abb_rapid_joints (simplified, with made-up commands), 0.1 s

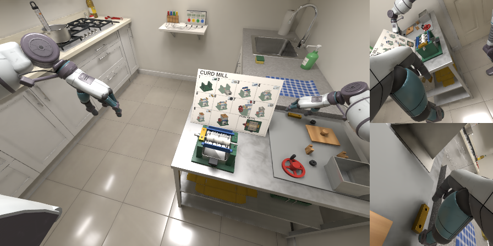R joints 62 45 -44 44 100 -66 -107, 833 -535 935, 41 -8 -91, 20 98 0, 53, tips 21 8 153, 21 108 155, 8 54 93. L joints 60 84 -54 114 118 -71 -61, 472 385 1133, 1 0 -100, -9 100 0, 50, tips 21 -9 153, 21 -106 155, 9 -54 92. Torso joints 569. Base. Camera 104 13 1546, 66 11 -75, 16 -99 0
T_ROB_R: MoveAbsJ [61.7,44.9,-44.0,44.2,99.9,-65.7,-106.7], v10, fine, tool0;
T_ROB_R: g_MoveTo 52.5;
T_ROB_R: Set_thumb [21.2,8.1,153.4];
T_ROB_R: Set_index [21.3,107.6,154.8];
T_ROB_R: Set_middle [8.5,54.4,93.4];
T_ROB_L: MoveAbsJ [60.0,84.1,-53.9,114.5,118.0,-70.8,-61.2], v10, fine, tool0;
T_ROB_L: g_MoveTo 50.3;
T_ROB_L: Set_thumb [21.3,-9.5,153.1];
T_ROB_L: Set_index [21.4,-106.1,154.8];
T_ROB_L: Set_middle [8.9,-54.3,92.5];
Set_torso [568.6];
Set_base [0.0,0.0,0.0];

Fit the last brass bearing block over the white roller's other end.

T_ROB_R: MoveAbsJ [61.8,44.7,-44.0,43.6,99.9,-65.9,-106.9], v30, fine, tool0;
T_ROB_R: g_MoveTo 52.8;
T_ROB_R: Set_thumb [20.5,7.9,153.4];
T_ROB_R: Set_index [21.6,107.6,154.8];
T_ROB_R: Set_middle [8.5,55.1,92.9];
T_ROB_L: g_MoveTo 50.4;
T_ROB_L: Set_thumb [21.5,-9.4,153.2];
T_ROB_L: Set_index [21.4,-105.9,154.8];
T_ROB_L: Set_middle [8.9,-54.3,92.6];
